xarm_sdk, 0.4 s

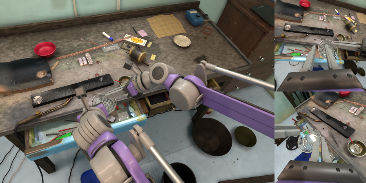R 644 -380 103, 71 21 -67, 4 -96 -26, 5. L 664 -297 139, 45 -59 -67, -60 -75 26, 31. Camera 426 -12 720, 17 -57 -81, -91 -40 9
right.set_servo_cartesian([644.0, -380.2, 103.4, -158.7, -44.1, -12.9])
right.set_gripper_position(51)
left.set_servo_cartesian([663.8, -296.7, 139.0, 158.6, -43.9, -23.6])
left.set_gripper_position(329)

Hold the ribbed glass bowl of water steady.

right.set_servo_cartesian([644.0, -380.2, 104.4, -158.5, -44.1, -13.1])
right.set_gripper_position(0)
left.set_servo_cartesian([670.8, -304.0, 105.7, 158.6, -43.9, -23.6])
left.set_gripper_position(212)
